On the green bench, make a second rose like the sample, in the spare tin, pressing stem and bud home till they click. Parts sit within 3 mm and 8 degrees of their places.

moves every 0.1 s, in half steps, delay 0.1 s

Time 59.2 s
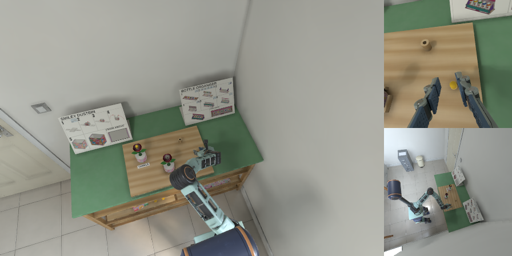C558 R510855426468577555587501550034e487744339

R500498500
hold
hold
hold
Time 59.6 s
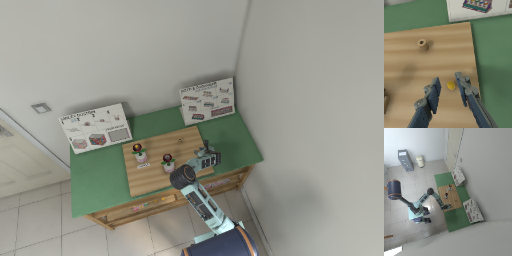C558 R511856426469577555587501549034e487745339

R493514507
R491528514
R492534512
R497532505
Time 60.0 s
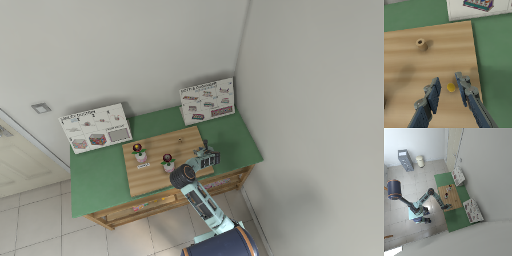C558 R510860428469577555587501549034e487747340

R500524502
R500520500
R500510500
hold
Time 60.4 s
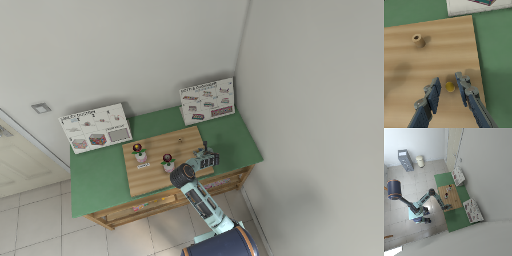C558 R510865429469577555587501549034e487751343

R500500498
R500500498500500500466
R500500500
hold
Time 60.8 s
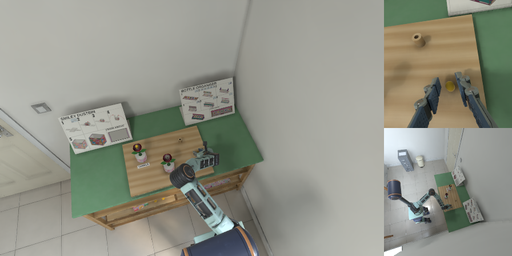C558 R510865429469577555587501549031e487752343

hold
hold
hold
R500496500
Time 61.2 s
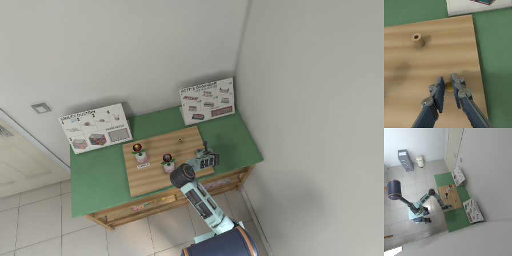C558 R510865429469577555587501549016e487752343

R496474499e497482486
R489448494e496462472
R474426485e499438455
R461414479e500426439
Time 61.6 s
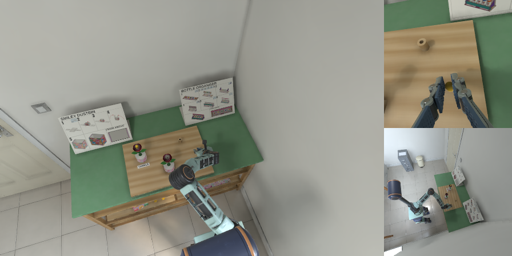C558 R508860428469577555587501549016e486748340

R450414474e500426429
R441416469500498500500e503428424
R436422466500494500500e509434425
R431428463500490500500e514440430
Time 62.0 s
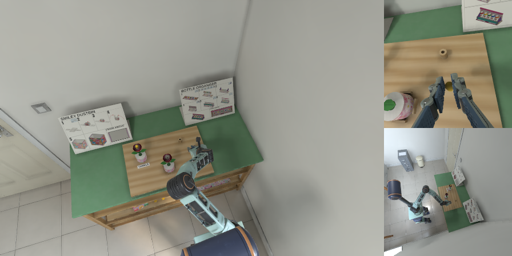C558 R498841423469577555587500549016e486731325

R429432461500490500500e519446431
R425436460500490500500e521452432
R422444457500492500500e519460435
R419450455500494500500e515466436
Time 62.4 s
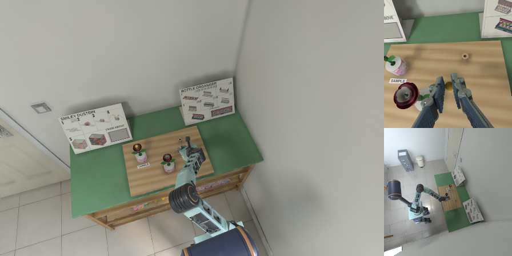C558 R480824413465577553583500556016e490719309

R421464453e508478441
R423478454e502488449
R444498466
R465514481
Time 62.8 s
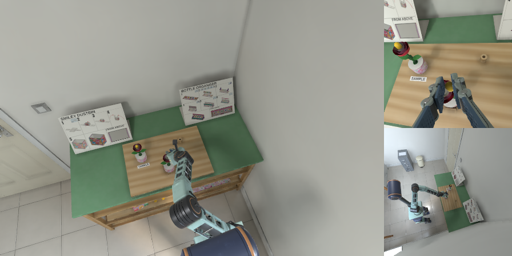C558 R465818404464578552582500557016e492714295

R486516493
hold
hold
hold
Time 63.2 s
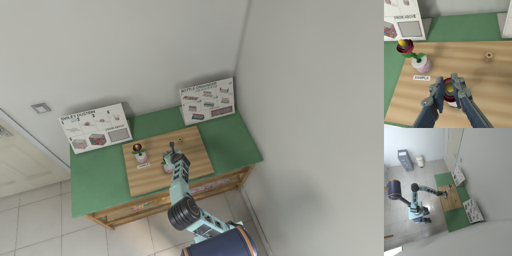C558 R461820402464577552582500557016e490715294

R498506500
R498514500
R500518500
R500518500
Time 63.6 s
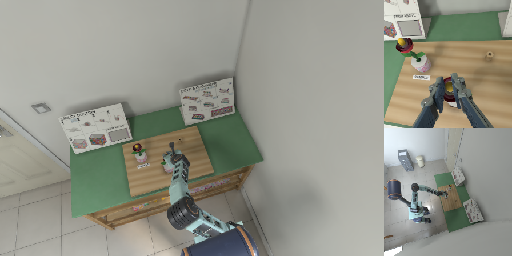C558 R460822402464578552582500557016e489715295

R500518500
R500518500
R500518500
R500520500
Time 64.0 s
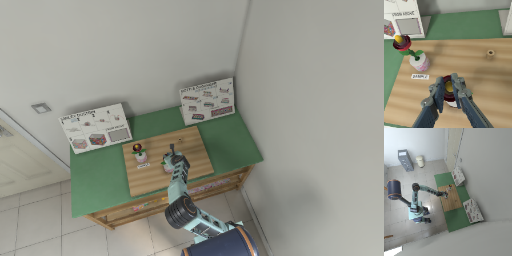C558 R460825402463577552582500557016e487717296

R500522500
R500522500498500498500
R500514500
R500506500
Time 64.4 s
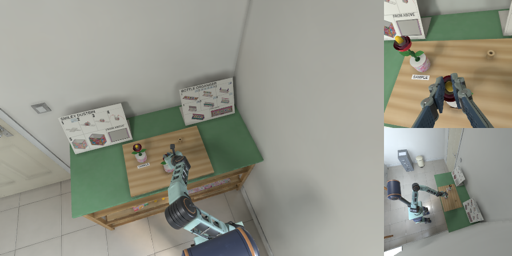C558 R461825402463577552582501557016e487717296

R500498500
R500490500
hold
hold
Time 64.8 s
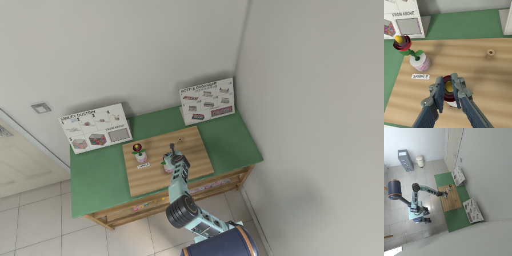C558 R460824402464578552582500557016e488716296

R500494502
hold
R502496500
hold
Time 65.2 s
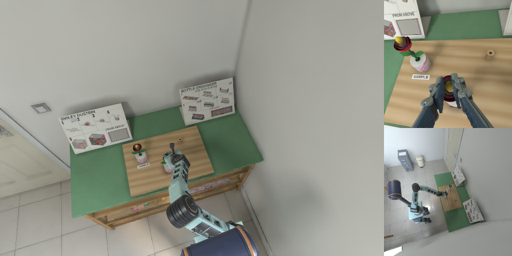C558 R460824402464578551582501557016e489716296

hold
R500504500e491506496
R500508500
R500506498
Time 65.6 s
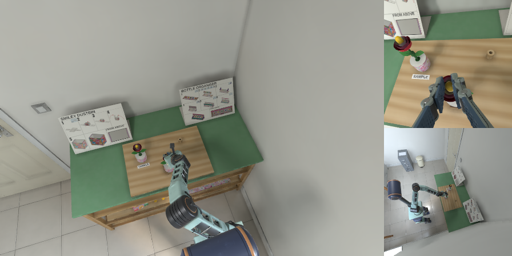C558 R460824402463577552582501557016e488717296

R502502498500500500517
hold
hold
hold
